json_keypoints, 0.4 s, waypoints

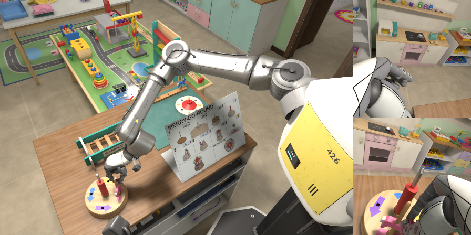R 681 -218 135, 6 20 -98, 97 -24 1, 0, tips 17 39 134, 17 61 135, 7 49 68, -11 47 60. L 658 138 559, 13 -73 -67, -86 -42 30, 104, tips 9 10 133, 25 -112 135, 7 -113 135, -11 -113 131. Base. Camera 540 265 1009, -13 -67 -73, -99 16 3
{"right": {"points": [674.3, -241.2, 252.6, 671.5, -215.4, 135.0, 691.2, -220.2, 135.3], "thumb": [16.6, 38.7, 134.1], "index": [17.2, 61.3, 135.3], "middle": [7.1, 48.9, 67.5], "ring": [-10.8, 46.8, 60.4]}, "left": {"points": [643.0, 226.1, 639.0, 605.1, 112.4, 576.9, 711.0, 164.5, 540.1], "thumb": [8.8, 9.9, 133.1], "index": [24.9, -112.5, 134.8], "middle": [6.5, -112.6, 135.3], "ring": [-11.4, -113.2, 131.3]}, "base": [0.0, 0.0, 0.000]}

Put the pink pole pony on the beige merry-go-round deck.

{"right": {"points": [674.1, -241.5, 250.4, 671.6, -215.7, 132.8, 691.0, -220.5, 133.0], "thumb": [17.6, 52.6, 129.0], "index": [19.2, 48.2, 130.3], "middle": [7.1, 48.8, 67.3]}, "left": {"points": [642.8, 226.3, 639.1, 604.9, 112.5, 577.0, 710.9, 164.6, 540.2]}, "base": [-0.1, 0.0, 0.000]}
